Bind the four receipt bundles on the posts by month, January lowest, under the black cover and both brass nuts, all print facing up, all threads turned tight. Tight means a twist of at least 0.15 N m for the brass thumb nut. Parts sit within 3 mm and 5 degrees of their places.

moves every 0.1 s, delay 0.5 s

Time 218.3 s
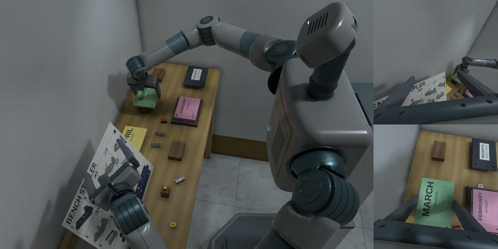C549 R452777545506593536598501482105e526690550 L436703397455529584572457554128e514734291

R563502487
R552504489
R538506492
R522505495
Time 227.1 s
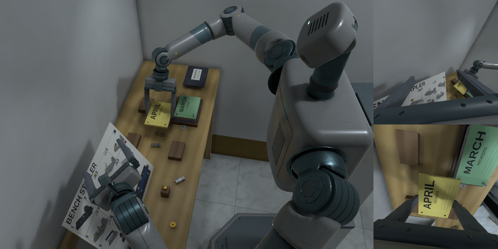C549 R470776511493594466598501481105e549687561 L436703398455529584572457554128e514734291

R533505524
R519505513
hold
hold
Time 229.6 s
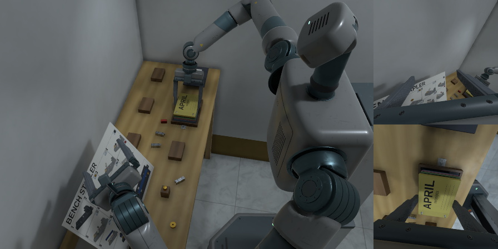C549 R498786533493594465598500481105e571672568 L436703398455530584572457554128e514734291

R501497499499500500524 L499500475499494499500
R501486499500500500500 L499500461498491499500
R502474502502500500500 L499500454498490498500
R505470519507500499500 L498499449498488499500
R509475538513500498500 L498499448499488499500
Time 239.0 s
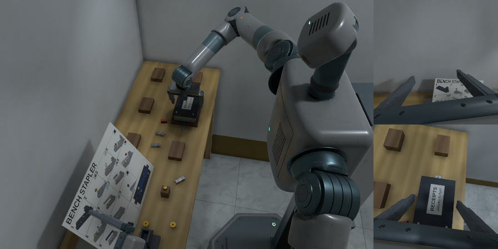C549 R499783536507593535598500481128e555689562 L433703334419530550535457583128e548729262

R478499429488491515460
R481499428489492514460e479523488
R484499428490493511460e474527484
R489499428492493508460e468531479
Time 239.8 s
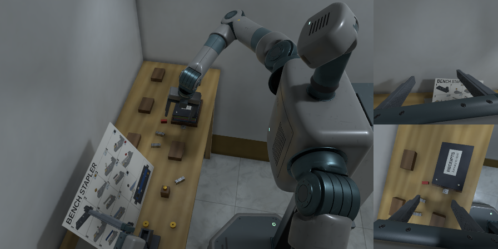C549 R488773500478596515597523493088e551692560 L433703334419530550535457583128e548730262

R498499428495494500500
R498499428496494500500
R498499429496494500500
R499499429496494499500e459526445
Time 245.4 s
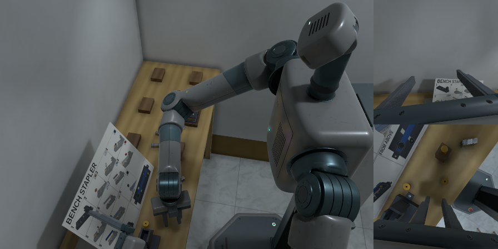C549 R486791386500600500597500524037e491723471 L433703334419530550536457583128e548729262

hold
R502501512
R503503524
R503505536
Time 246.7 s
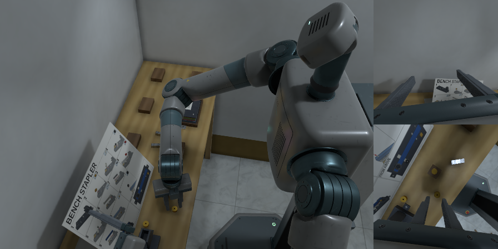C549 R487787401500600500597500524037e492720486 L433703334419530550536457583128e548729262

R501512500
hold
hold
R501499501500500501476
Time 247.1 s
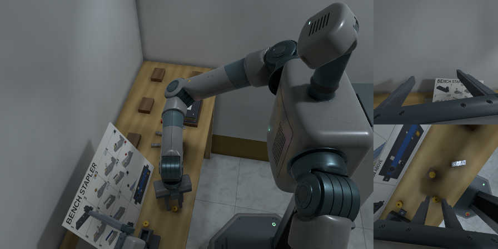C549 R487793403500600500597500524037e494722487 L433703334419530550535457583128e548729262

hold
hold
hold
hold
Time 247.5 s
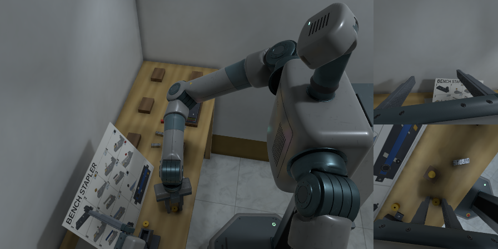C549 R487798403500600500597500524037e496725487 L433703334419530550536457583128e548729262

hold
R500486501
R500472501
R500454502499499500500
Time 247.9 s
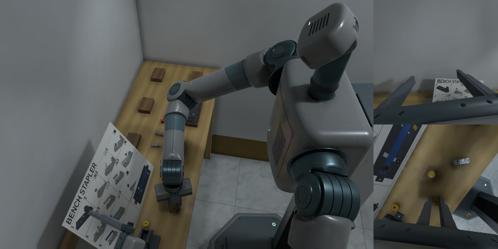C549 R487798403500600500597500524021e496725487 L433703334419530550536457583128e548729262

R501444506499497501500
R498444519499491504500
R496452536500483508500
R494469552500476512500
R493483562501471514500
R493492567502469515500
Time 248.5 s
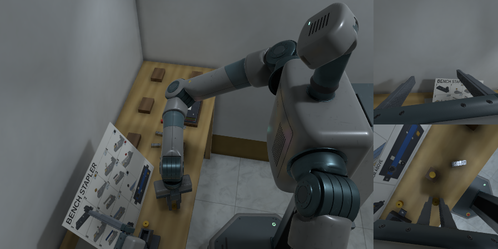C549 R487791403499600500597501525021e494722488 L433703334419530550536457583128e548729262

R494495568504468514500
R496496568506469512500
R499496568509471509500
R501496569511473506500
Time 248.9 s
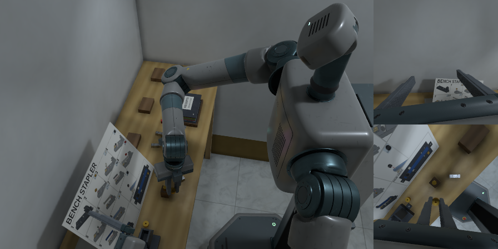C549 R485774412491600498591509540021e491712499 L433703334419530550536457583128e548729262

R504497570513474503500
R506497570514474501500
R507497570514474500500
R510497570513474498500e547466542
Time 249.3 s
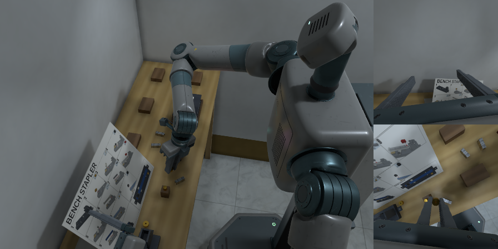C549 R483772435476597495568521570021e501702523 L433703334419530550536457583128e548729262

R513497569512473496500e550466539
R519497567510473493500e554467536
R524497565508472491500e558470532
R530498563506471488500
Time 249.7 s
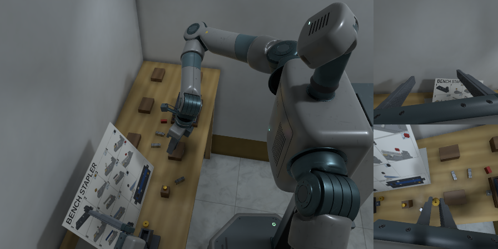C549 R483771458471596500541513590021e514692541 L433703334419530550536457583128e548729262

R534498561504470486500
R536498559502470485500
R535497556500471485500
R530497547499476488500
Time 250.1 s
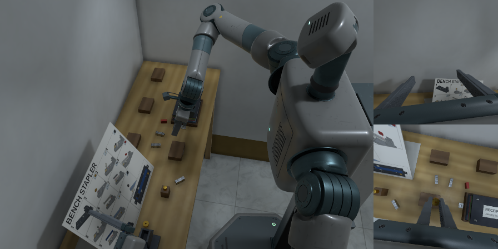C549 R488770485475597505507497600021e536678558 L433703334419530550536457583128e548729262

R524497536499481491500
R515498522500488494500
R508499510500494497500
hold
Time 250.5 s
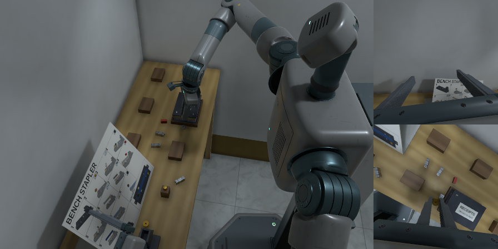C549 R497770503487599503476494597021e552672565 L433703334419530550536457583128e548729262

hold
hold
hold
hold
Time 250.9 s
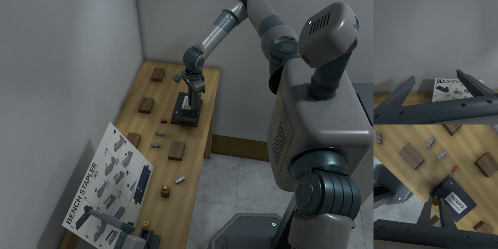C549 R505769517499600500453500588021e566668567 L433703334419530550536457583128e548729262

hold
R500499498
hold
hold
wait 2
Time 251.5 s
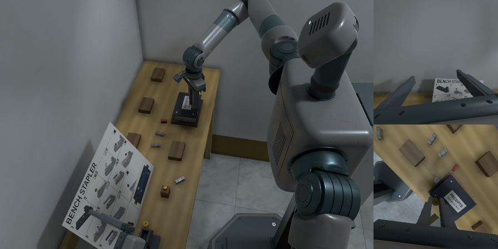C549 R506769518500600500452500588021e566668567 L433703334419530550536457583128e548729262

R501510500
R501520500
R501526500
R501523499
R501518499
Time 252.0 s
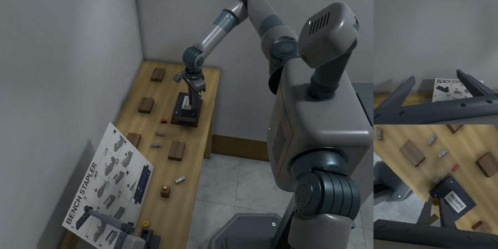C549 R506769517500600500452500588021e566668567 L433703334419530550535457583128e548729262

R501513499
R501510500
R501508500
R501508500
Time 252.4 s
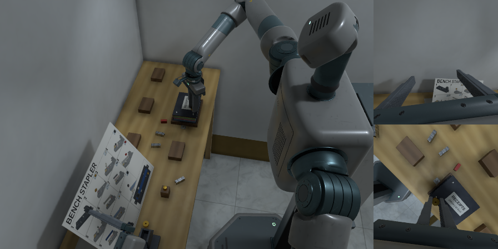C549 R506776518500600500452500588021e564670567 L433703334419530550535457583128e548729262

R501508499500503500500
R501505499500522500500
R501502499500544501500
R501502499500562501500e498500500
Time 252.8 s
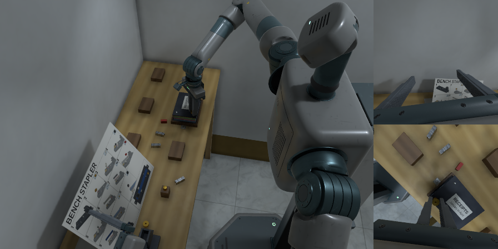C549 R506781517500600500452500588021e561671567 L433703334419530550536457583128e548729262

R501502499500569500500
R501502499500571500500
R501502499499571500500
R501502499499571500500
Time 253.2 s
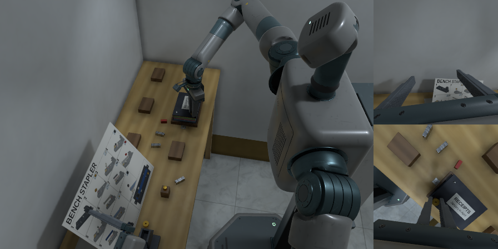C549 R506783517500600500463500593021e560672566 L433703334419530550536457583128e548729262

R501502499499571500500
R501502499500571500500
R501501499500571500500
R501501499500570501500e498499500
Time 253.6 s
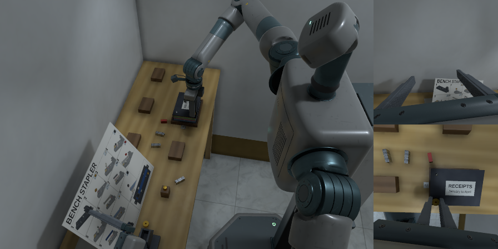C549 R506783517500600500549500587021e560672566 L433703334419530550536457583128e548729262

R501501499499570501500
R501501499500571501500
R501501499499571500500
R501501499500571500500
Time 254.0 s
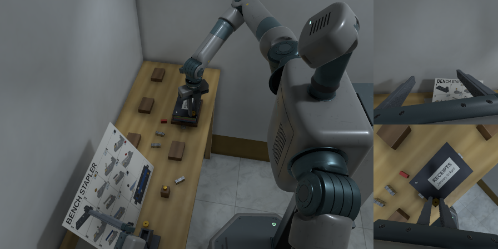C549 R506783517500600500594500533021e561673566 L433703334419530550536457583128e548729262

R500501499500571501500
R500501499500571501500
R500501499500571501500
R501501500500571501500
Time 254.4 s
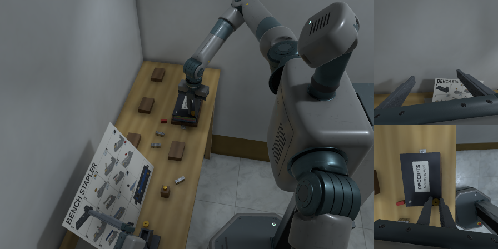C549 R506783517500600500589500454021e561673566 L433703334419530550535457583128e548729262

R501501500500571501500e499500500
R501501500500571501500
R501501500500571500500
R501501500500571500500
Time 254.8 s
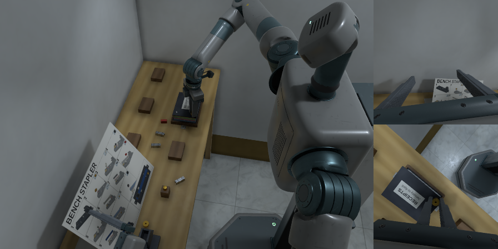C549 R506783517500600500527500404021e561674566 L433703334419530550536457583128e548729262

R501501500500571500500
R501501500500571500500
R501501500500571500500
R501501500500571500500e498500500
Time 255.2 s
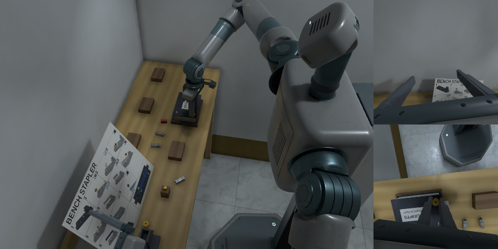C549 R506783517500600500447500415021e561674566 L433703334419530550535457583128e548729262

R501501500500567500500
R501501500500548500500
R501501500500526500500
hold
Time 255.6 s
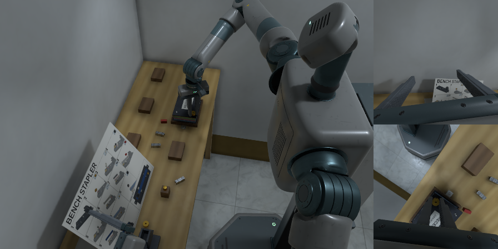C549 R506783517500600500402500481021e562674566 L433703334419530550536457583128e548729262

hold
hold
R501499500
hold
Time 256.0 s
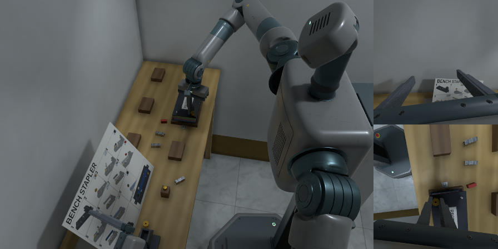C549 R506783517500600500412500548021e562674566 L433703334419530550536457583128e548729262

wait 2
R501500500500477500511
R501501500500454500500
R501501500500436500500
R500500499500431500500
R500499499500429500500
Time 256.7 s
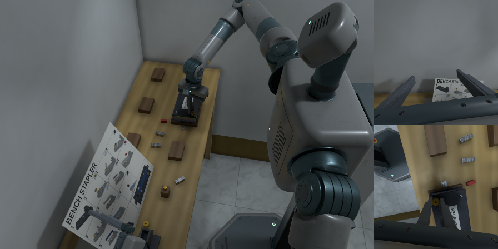C549 R506783517500600500414500551021e562674566 L433703334419530550535457583128e548729262

R501499499500429500500
R501499500500429500500
R501499500500429500500e497497500
R501499500500429500500
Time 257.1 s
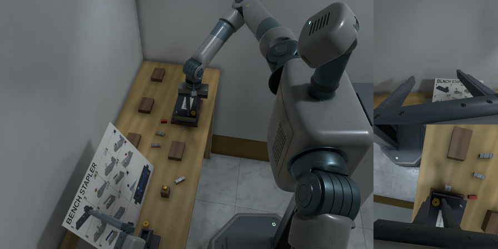C549 R506784517500600500400500503032e562675566 L433703334419530550536457583128e548729262

R501499499500429500500
R501500499500429500500
R501499499500429500500
R501499500500428500500
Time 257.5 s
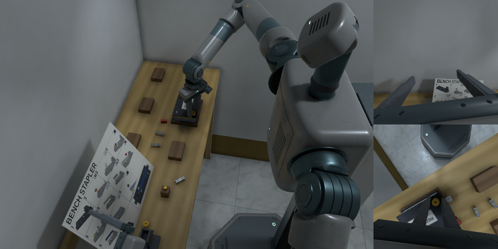C549 R506783517500600500430500428032e561675566 L433703334419530550535457583128e548729262

R501499500500429500500
R501499500500429500500
R501499500500429500500e497497500
R501499500500429500500
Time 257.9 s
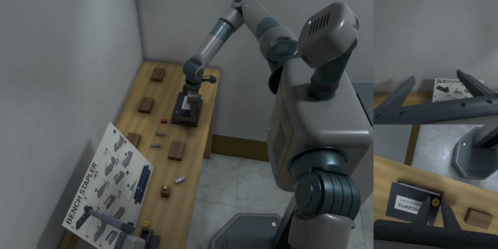C549 R506784517500600500506500400032e561674566 L433703334419530550535457583128e548729262

R501499499500429500500
R501499499500429500500
R501499499500429500500
R501499500500429500500
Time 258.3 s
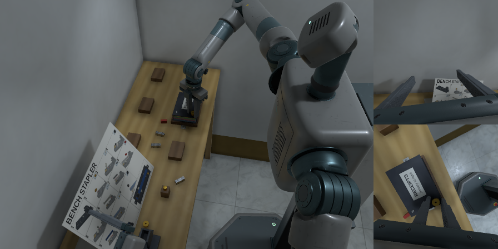C549 R506783517500600500578500438032e561674566 L433703334419530550536457583128e548729262

R501499500500429500500
R501500500500429500500
R501500499501429500500e495497500
R501499499501429500500
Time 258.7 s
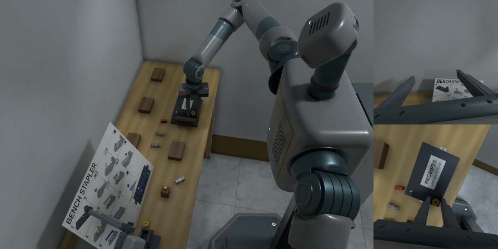C549 R506783517499600500597501526032e561673566 L433703334419530550535457583128e548729262

R500499499501428500500
R501499500500428500500
R501499500500436500481
R501499500500475500500
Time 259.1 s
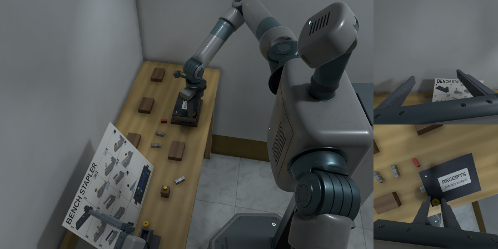C549 R506784517500600499555501584032e561673566 L433703334419530550536457583128e548729262

R501499500500520500500
R501499500500554500500
R501499500500567500500
R501499500500570500500e498499500
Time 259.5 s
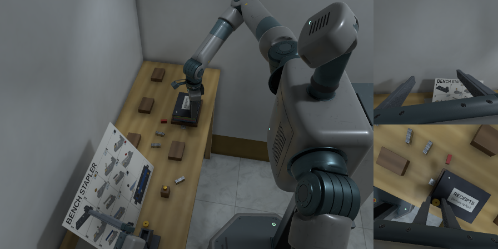C549 R506784517500600500474500597031e560672566 L433703334419530550535457583128e548729262

R501499500500571500500
R501499500500571500500
R501499500500571500500
R501499500500571500500
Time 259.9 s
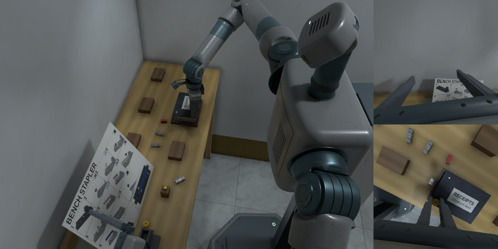C549 R506784517500600500493500600021e560673566 L433703334419530550535457583128e548729262

R501499500500571500500
R501499500500571500500
R501499500500571500500
R501499500500571500500
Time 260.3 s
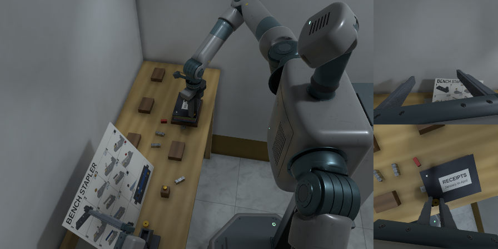C549 R506784517500600500569500572021e560673566 L433703334419530550535457583128e548729262

R501499500500571500500e498499500
R501498500500571500500
R500498500500571500500
R500498499500571500500
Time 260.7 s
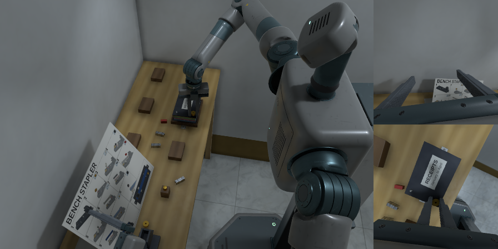C549 R506784517500600500600500498021e561673566 L433703334419530550535457583128e548729262

R501499499500571500500
R501499499500571501500
R501498499500571500500
R501498499500571500500
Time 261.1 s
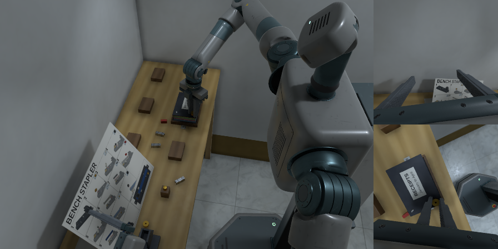C549 R506784517500600500566500425021e561673566 L433703334419530550535457583128e548729262

R501498500500571500500e498499500
R501498500500571500500
R501498500500571500500
R501498499500571500500
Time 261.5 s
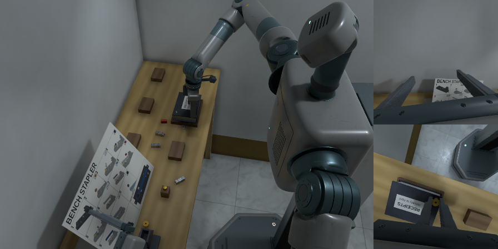C549 R506784517500600500489500401021e561674566 L433703334419530550536457583128e548729262

R501499499500571500500
R501498499500571500500
R501498499500567500500
R501498499500548500500
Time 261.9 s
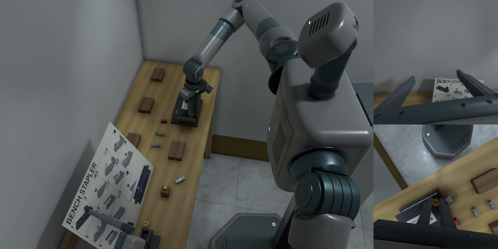C549 R506784517500600500419500441021e561674566 L433703334419530550535457583128e548730262

hold
hold
hold
hold
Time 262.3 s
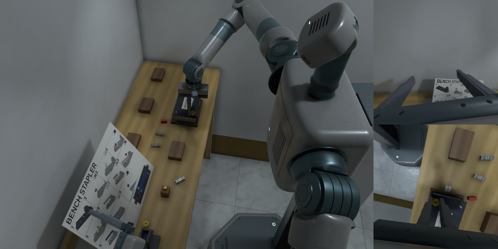C549 R506784517500600500402500520021e562675566 L433703334419530550536457583128e548730262

hold
hold
hold
R501497499
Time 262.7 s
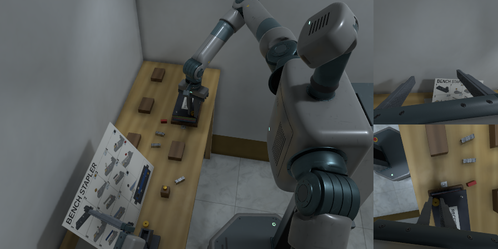C549 R506784517500600500413500549021e562675566 L433703334419530550535457583128e548730262

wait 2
R501497499500477500510
R501497499501454500500
R501498499501436500500e497496501
R501500499500431500500
R501499500500430500500
R501499500500429500500
R501499500500429501500
R501499500500429500500
